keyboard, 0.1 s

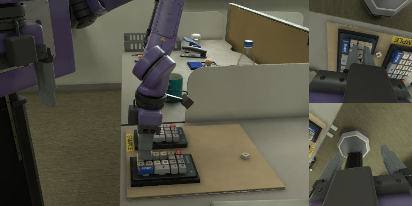R -205 196 420, 0 100 0, -57 0 -82, 94. L -27 405 629, -12 99 -1, -10 0 100, 16. Base. Camera 466, 0 40 91, 100 1 0

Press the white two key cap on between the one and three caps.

L> f2 x1
